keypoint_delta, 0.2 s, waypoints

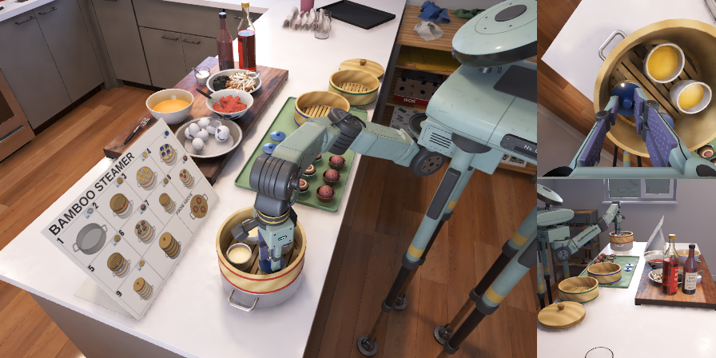R 10 671 461, 0 100 0, -43 0 91, 24. Base. Camera 809, 0 68 73, 100 0 0

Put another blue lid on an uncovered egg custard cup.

R500494502
